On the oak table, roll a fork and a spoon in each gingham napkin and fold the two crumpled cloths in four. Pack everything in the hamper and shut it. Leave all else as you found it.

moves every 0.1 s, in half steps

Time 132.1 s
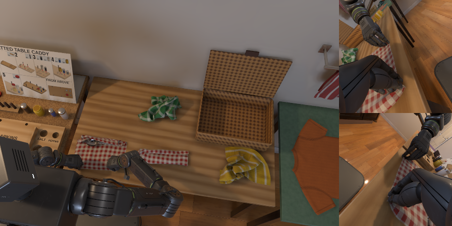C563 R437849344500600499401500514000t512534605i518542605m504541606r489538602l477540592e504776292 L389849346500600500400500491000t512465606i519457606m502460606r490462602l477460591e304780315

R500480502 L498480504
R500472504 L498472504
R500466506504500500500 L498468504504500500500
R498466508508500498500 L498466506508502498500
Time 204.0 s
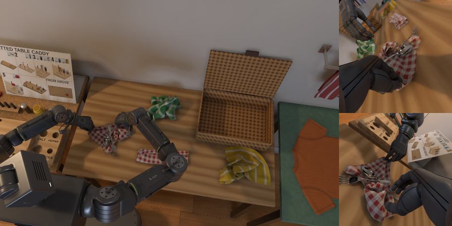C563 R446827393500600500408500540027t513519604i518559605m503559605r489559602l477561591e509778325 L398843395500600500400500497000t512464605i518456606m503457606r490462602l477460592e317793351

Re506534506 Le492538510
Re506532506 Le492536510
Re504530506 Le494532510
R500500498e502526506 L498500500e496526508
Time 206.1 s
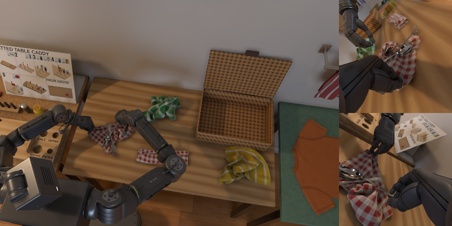C563 R443832401496600503422495562005t513529604i518548605m503546605r489548602l477547592e509790327 L398844395500600500400500497000t512464605i518456606m503457606r490462602l477460592e315802354

R489516523504526504500t500504500i500496500m500495500r500496500
R491516522504526504500t500504500i500496500r500495500
R489516523504526504500t499504500i500495500
R489516523504526504500t499504500
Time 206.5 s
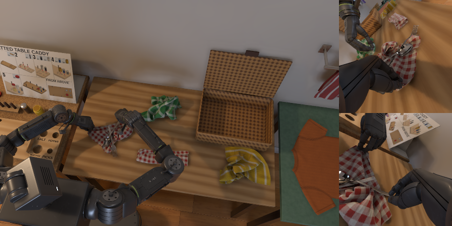C563 R441835405495600506432492572000t513533604i518544606m503541605r489543602l477544592e507793328 L398844395500600500400500497000t512464605i518456606m503457606r490462602l477460592e315802354

R489516525506526504500t500503500i500498500
R491516524506526504500t501507497i500496498m500498498
R491516522504524502500t502517492i499490495m500495497
R491516522504524502500t502519491i499489495
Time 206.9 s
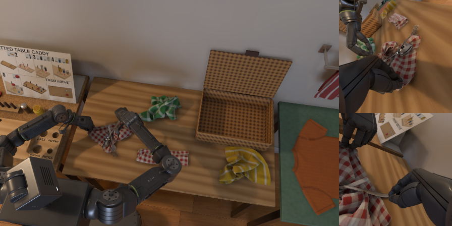C563 R440838409494599509443489581000t512537603i518542605m503540604r489542602l477544592e504796329 L398844395500600500400500497000t512464605i518456606m503457606r490462602l477460592e315802354

R489514521504524502500t501509497i499494498m501498499
R491514520504522504500t501501500i499497499m501500500
R493512516504520504500
R495510512502516502500t500501499i499497499
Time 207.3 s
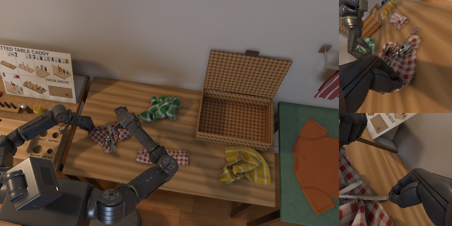C563 R439840413493599512453487587000t512536604i518543605m504541605r489542602l477544592e501799330 L398844395500600500400500497000t512464605i518456606m503457606r490462602l477460592e315802354

hold
R498502502502504500500
hold
hold
hold
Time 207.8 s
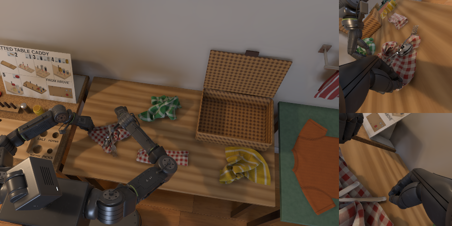C563 R438841414494599513455486588000t512535603i518543605m504541605r489542602l477544592e500800330 L398844395500600500400500497000t512464605i518456606m503457606r490462602l477460592e315802354

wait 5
R500504498
R500510496
R498516496
R496520496
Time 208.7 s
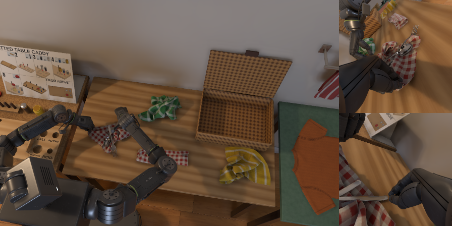C563 R438843413494599513455486588000t512535603i518543605m504541605r489542602l477544592e499801329 L398844395500600500400500497000t512464605i518456606m503457606r490462602l477460592e315802354

R496524498
R498524498
R498524496
R498522496
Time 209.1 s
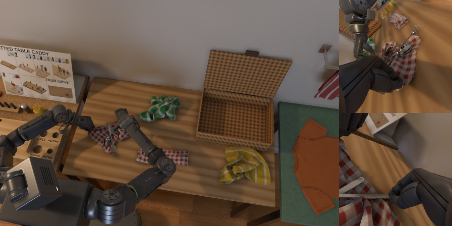C563 R438847413494599513455486588000t512535603i518543605m504541605r489542602l477544592e498802329 L398844395500600500400500497000t512464605i518456606m503457606r490462602l477460592e315802354

R496518496
R498514498
hold
hold
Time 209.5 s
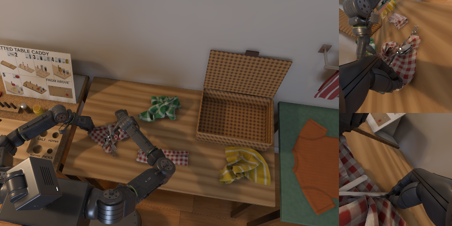C563 R437849413494599513455486588000t512535603i518543605m504541605r489542602l477544592e497803329 L398844395500600500400500497000t512464605i518456606m503457606r490462602l477460592e315802354

hold
R500502498i500498499
R498504498
R500506498
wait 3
R500504502 L500500494
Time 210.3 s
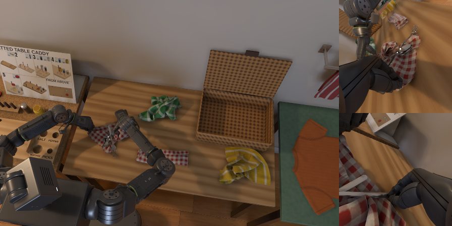C563 R437849413493599513455485588000t512535603i518542605m504541605r489542602l477544592e497804328 L398844395500600500400500497000t512464605i518456606m503457606r490462602l477460592e315802354

R502504506 L502500490
R505504514 L501500486
R507504518i500499500 L501500482
R509504522 L501500482
